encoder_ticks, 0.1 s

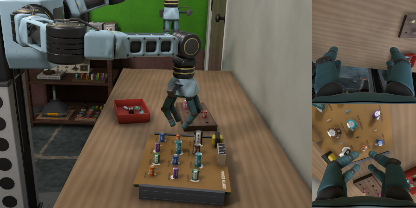R joints 89 64 -92 85 -90 87 52, 511 -388 94, 0 0 -100, -86 51 0, 20, tips 18 -18 131, 19 18 131, -19 17 131, -19 -18 131. L joints 109 34 -97 77 -76 97 -47, 543 177 232, 0 0 -100, 0 -100 0, 112, tips 19 66 131, 19 -66 131, -19 -66 131, -19 66 131. Torso joints 628. Base. Camera 359 -1288 480, 8 93 -35, 100 -8 2
3060,2777,1000,3016,1023,3037,2637,20,18,-18,131,19,18,131,-19,17,131,-19,-18,131,3284,2430,946,2924,1186,3150,1517,112,19,66,131,19,-66,131,-19,-66,131,-19,66,131,628,0,0,2048

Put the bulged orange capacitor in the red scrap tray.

3054,2777,997,3014,1021,3029,2637,20,18,-19,131,19,18,131,-19,18,131,-19,-18,131,3284,2430,946,2924,1186,3150,1517,112,19,66,131,19,-66,131,-19,-66,131,-19,66,131,628,0,0,2048
